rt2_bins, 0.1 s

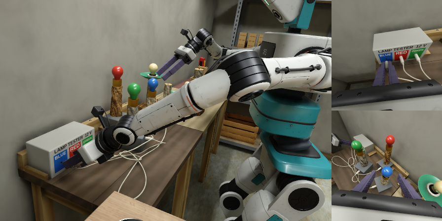R 542 -121 1019, 63 31 -71, 44 -90 0, 82. L 718 363 814, 74 -18 -65, -23 -97 0, 11. Base. Camera 368 910 1239, 12 -93 -35, -98 -17 10

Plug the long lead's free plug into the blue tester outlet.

0 128 128 128 128 128 128 93 131 127 127 128 127 128 255 128 128 128
